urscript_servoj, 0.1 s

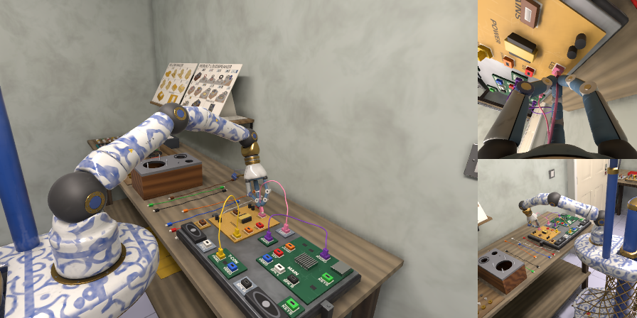R joints -28 63 -31 59 4 71 13, 639 38 98, -5 -42 -90, 100 -6 -3, 1, tips 0 -9 147, 9 5 148, -6 3 146. Torso joints 564. Base. Camera 17 -637 588, 57 75 -33, 80 -60 2
servoj([-0.4916, 1.0933, -0.5434, 1.0300, 0.0630, 1.2308, 0.2185])
rq_move(253)
set_thumb([0.000, -0.009, 0.147])
set_index([0.009, 0.005, 0.148])
set_middle([-0.006, 0.003, 0.146])
set_torso([0.564])
set_base([0.000, 0.000, 0.0000])

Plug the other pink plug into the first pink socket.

servoj([-0.4940, 1.0925, -0.5427, 1.0318, 0.0618, 1.2291, 0.2171])
rq_move(255)
set_thumb([0.000, -0.008, 0.146])
set_index([0.007, 0.003, 0.147])
set_middle([-0.006, 0.002, 0.145])
